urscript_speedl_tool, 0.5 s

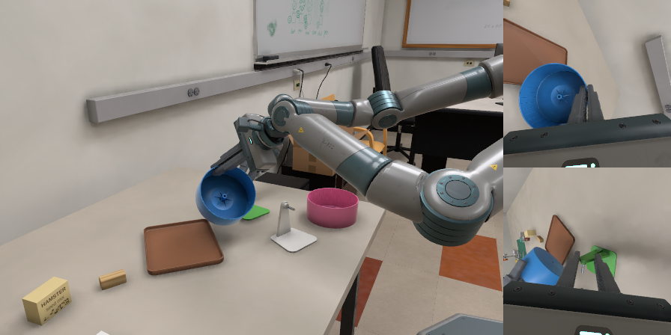R -28 400 1028, -46 73 -51, 53 68 51, 33. L -87 316 893, -66 60 45, -31 -77 56, 4. Camera 487, 0 33 94, 100 1 0

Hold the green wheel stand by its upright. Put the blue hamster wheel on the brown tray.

speedl(in_tool([0.000, 0.000, 0.000, 0.00, 0.00, 0.00]), a=5) # right
rq_move(199) # right
speedl(in_tool([0.044, -0.017, 0.050, 0.38, -0.12, 0.60]), a=5) # left
rq_move(255) # left
